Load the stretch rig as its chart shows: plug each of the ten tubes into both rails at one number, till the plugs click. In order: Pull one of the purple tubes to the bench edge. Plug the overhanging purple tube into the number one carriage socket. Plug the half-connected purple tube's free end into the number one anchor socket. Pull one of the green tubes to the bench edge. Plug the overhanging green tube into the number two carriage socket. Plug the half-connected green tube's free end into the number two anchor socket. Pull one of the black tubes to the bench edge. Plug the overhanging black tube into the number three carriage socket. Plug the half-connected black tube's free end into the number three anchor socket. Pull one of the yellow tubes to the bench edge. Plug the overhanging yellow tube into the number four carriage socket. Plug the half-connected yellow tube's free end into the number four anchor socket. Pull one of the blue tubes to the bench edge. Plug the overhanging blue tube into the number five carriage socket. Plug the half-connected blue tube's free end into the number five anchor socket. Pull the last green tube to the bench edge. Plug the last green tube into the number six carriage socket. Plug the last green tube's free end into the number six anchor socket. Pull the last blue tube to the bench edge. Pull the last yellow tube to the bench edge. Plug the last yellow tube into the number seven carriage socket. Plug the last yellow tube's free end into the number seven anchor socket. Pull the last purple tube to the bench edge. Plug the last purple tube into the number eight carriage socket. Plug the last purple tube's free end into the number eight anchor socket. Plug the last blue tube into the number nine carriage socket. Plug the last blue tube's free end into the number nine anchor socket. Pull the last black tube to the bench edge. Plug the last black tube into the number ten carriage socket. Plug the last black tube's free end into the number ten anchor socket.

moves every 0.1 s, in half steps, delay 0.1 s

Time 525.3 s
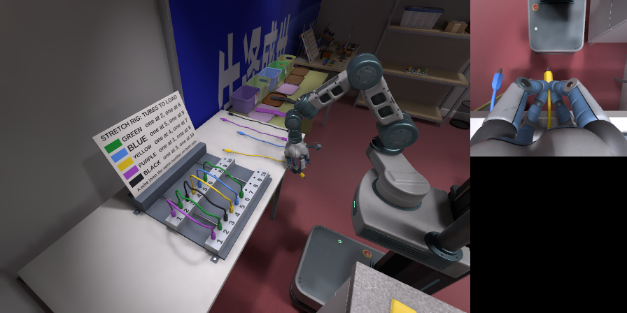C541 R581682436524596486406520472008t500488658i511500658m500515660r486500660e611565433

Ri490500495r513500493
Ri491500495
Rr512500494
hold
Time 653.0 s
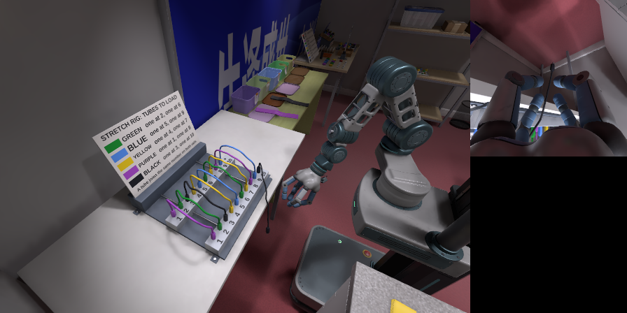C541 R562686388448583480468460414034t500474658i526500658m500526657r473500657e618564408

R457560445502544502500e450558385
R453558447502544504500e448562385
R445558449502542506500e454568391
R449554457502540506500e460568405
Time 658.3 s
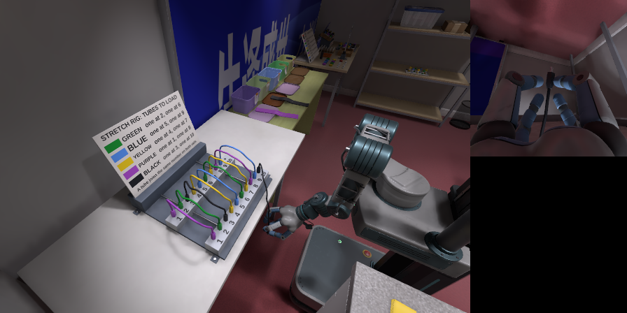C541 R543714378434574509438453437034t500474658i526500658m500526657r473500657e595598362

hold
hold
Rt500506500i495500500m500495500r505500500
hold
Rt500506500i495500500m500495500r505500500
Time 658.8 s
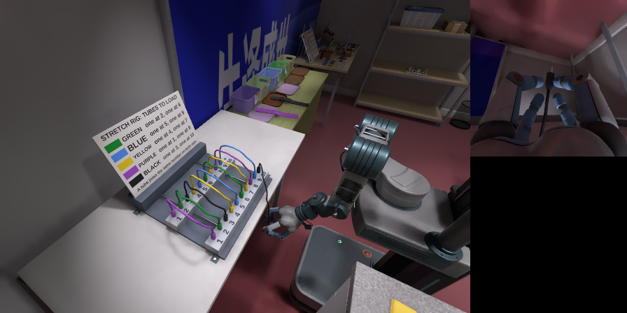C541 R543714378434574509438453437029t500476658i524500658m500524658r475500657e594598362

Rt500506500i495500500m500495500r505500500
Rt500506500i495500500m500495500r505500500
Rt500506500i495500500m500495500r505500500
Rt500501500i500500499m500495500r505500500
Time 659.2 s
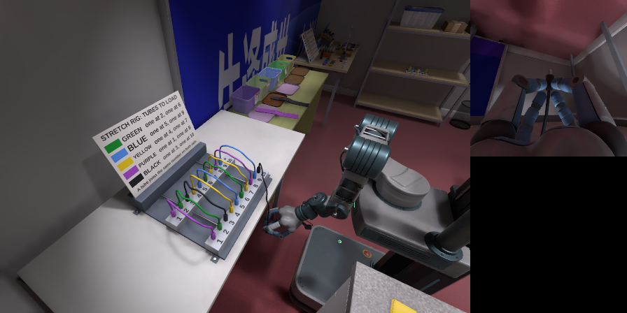C541 R543714378434574509438453437016t500483658i519500658m500518658r481500657e594598362

Rm500495500r505500500
Rt500498499i502500500m500495500r505500500
Rm500494499r506500499
Rm500493499r507500499
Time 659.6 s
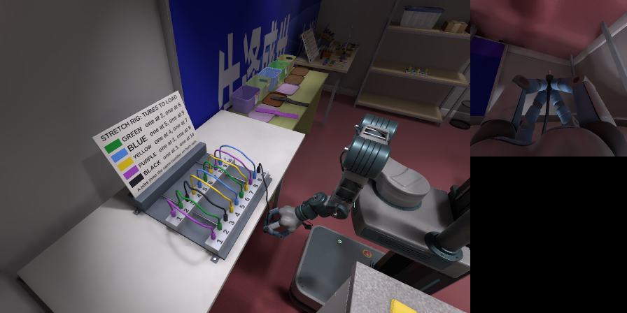C541 R543714378434574509438453437012t500484657i519500657m500515659r485500659e594598362

Rm500492499r507500499
Rm500491499r502500499
Rt500506497i489500495m500485492r514500492
Rt500504501i495500500m500494497r510500498
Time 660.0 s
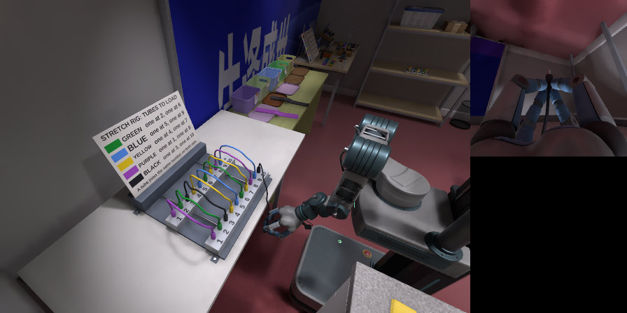C541 R543714378434574509438453437011t500483657i519500657m500513661r485500660e594598362

Rt500503501r509500498
Rt500502502i499500502r504500498
Rt500505500i497500501
Rt500505500i495500500
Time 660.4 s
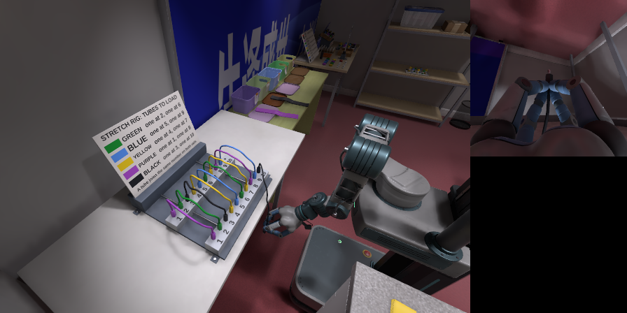C541 R543714378434574509438453437006t500489658i513500658m500514660r486500660e594598362

Rt500506500i495500500
Rt500501499i494500499
Ri493500499
Rt500507497i492500496m500489495r510500496
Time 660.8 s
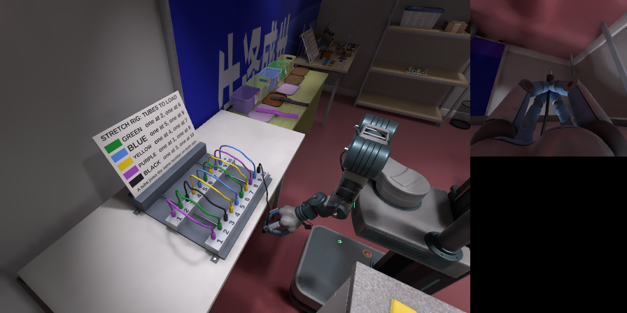C541 R543714378434574509438453437005t500489659i511500659m500514660r485500660e594598362

R502498500t500510496i489500494m500486493r513500494
R508492500i490500494
R518480500
R536462497
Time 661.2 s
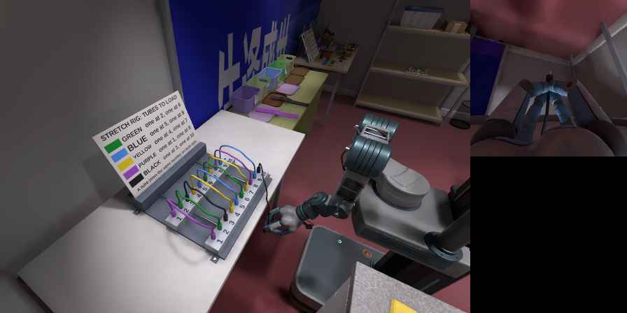C541 R544713378434574509438453437003t500491659i511500659m500513660r486500660e594597362

R550444499500498500500
R554428509500496498500
R552418521500492496500
R549406541502486492500e543386585
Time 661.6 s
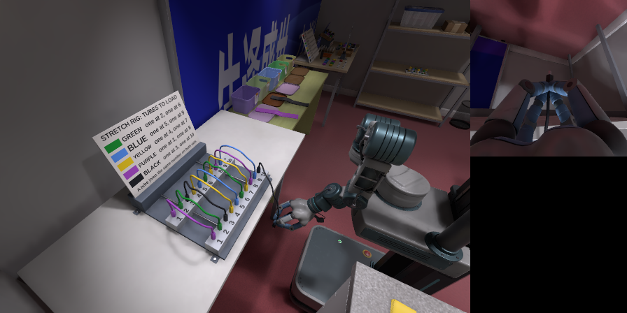C541 R554700379434575507439453436003t500491659i511500659m500513660r486500660e604587363

R543396557502480488500e555366653
R539392567502478486500e590368700
R533394569502474486500e623392698
R525388570500472488500e647420663
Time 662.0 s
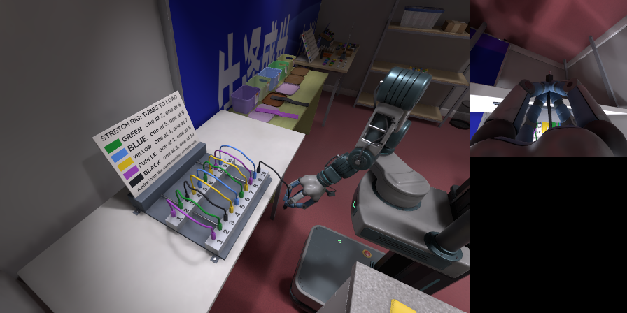C541 R563679391440580500445459427003t500491659i511500659m500513660r486500660e617561390

R515384574498472490500e654446619
R495388578498474492500e631472572
R469398583498478494500e581490539
R439412583500484496500
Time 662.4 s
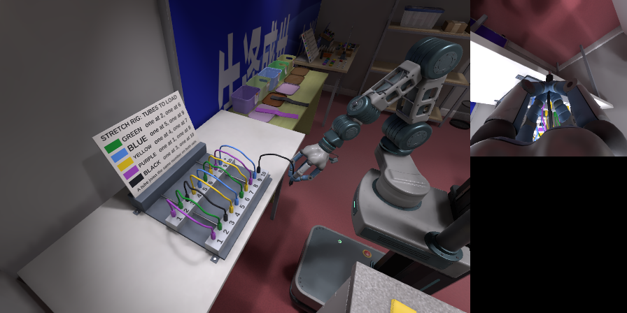C541 R565657405447584489457462418003t500491659i511500659m500513660r486500660e646549416

R409426584500490496500
R389444578
R379458572
R377472564
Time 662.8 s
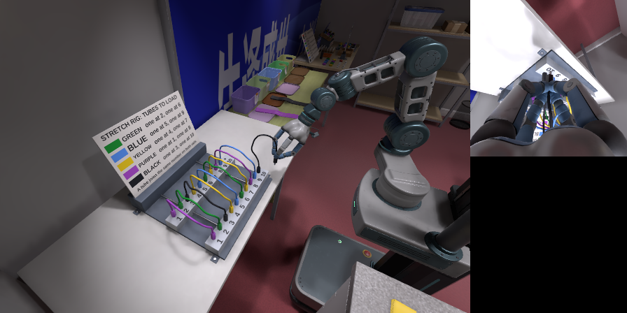C541 R547643422450585486461463416003t500491659i511500659m500513660r486500660e643550422

R377486554
R375502546500500500500
R375512538502502498500
R377520534502502498500
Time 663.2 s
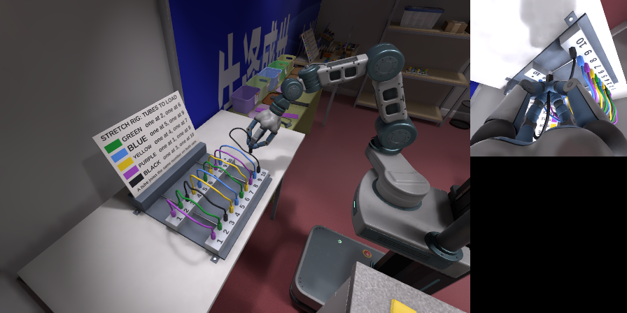C541 R518641434451586486460464416003t500491659i511500659m500513660r486500660e614559430

R381522532
R406530526
R444540515
R476536506502500502500
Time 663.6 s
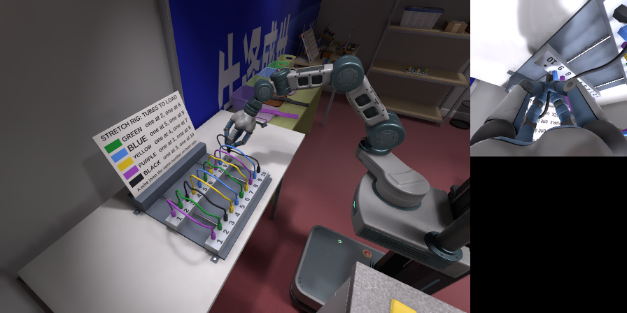C541 R498648439452587486460464416003t500491659i511500659m500513660r486500660e595568433

hold
hold
R502500498
R500500500500502500500
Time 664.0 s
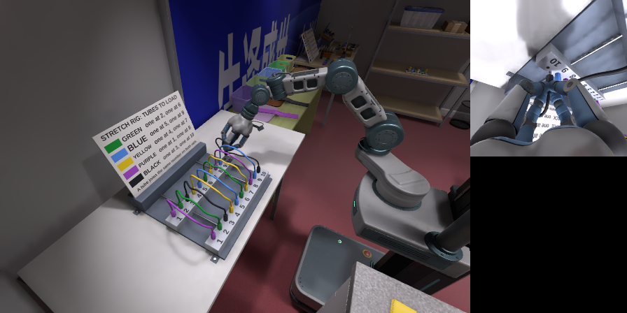C541 R498650439452587487460465415003t500491659i511500659m500513660r486500660e594570433

R500500500
R500500500
R500502500
R496512504
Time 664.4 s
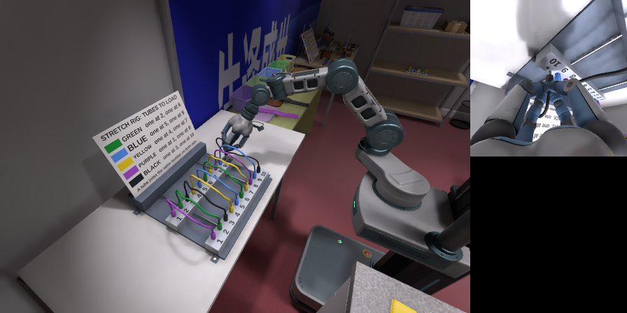C541 R497650439452587487460465416003t500491659i511500659m500513660r486500660e594569433

R492522508
R490522506
R490518500
R496514496
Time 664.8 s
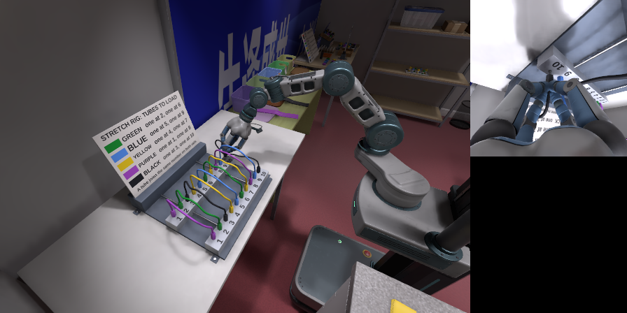C541 R496654440452587487460465416003t500491659i511500659m500513660r486500660e592571434

R502516496e502510500
R506520498
R506528498
R502536498
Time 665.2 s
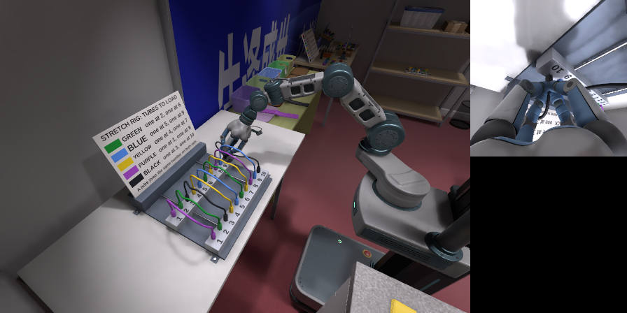C541 R496657440451586487460464416003t500491658i511500658m500513660r486500660e592573434

R502540498
R502538498
hold
hold
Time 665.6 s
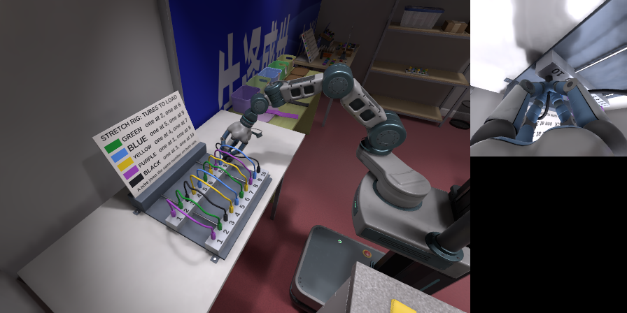C541 R496659440450585487460464416003t500492658i511500658m500514660r486500659e592574434

R500518498
R502508498
R500498498
R500490498
R500490498
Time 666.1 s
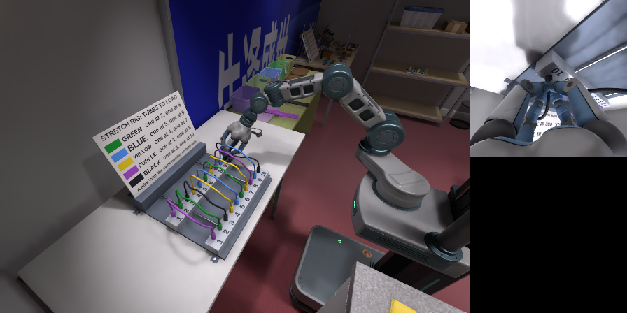C541 R496658440451586487460464416003t500491659i511500658m500513660r486500659e592574434

hold
R502494502
hold
hold
Rt500507496i491500495m500487493r512500494
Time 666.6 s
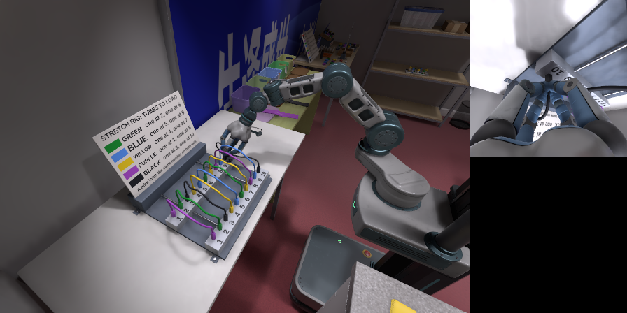C541 R496658440452587487460465416003t500491659i511500658m500513660r486500660e592573434

Rt500500498i498500497m500495496r504500496
Rt500489499i509500498m500506497r494500497
Rt500484500i514500499m500512498r488500498
Rt500486500i513500500m500513498r488500499
Rt500492500m500509500
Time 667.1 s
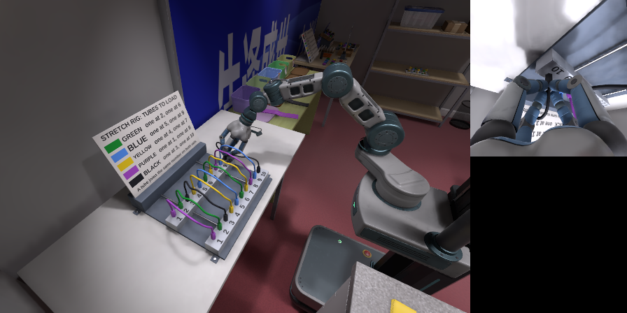C541 R496657440452587487460465416023t500479658i520500657m500521658r479500657e592573434

Rm500504500r497500500
R500502498
Rt500499500
hold
R504496502
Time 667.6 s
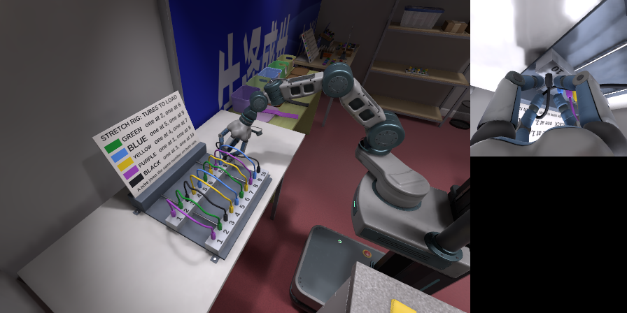C541 R496657440452587487460465416034t500474658i526500657m500527657r474500657e592573434

R514482510
R526468520
R534462523
R542458523500498502500
